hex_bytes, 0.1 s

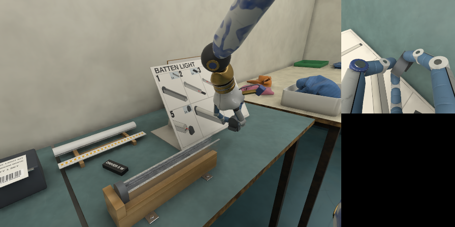R 206 266 561, 38 87 33, -66 50 -56, 23, tips 0 -12 141, 22 6 145, -23 7 145. Base. Camera 351, -2 38 92, 100 5 0

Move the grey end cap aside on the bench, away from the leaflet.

8118037FF800800800F02800800800800800800800800800800800800
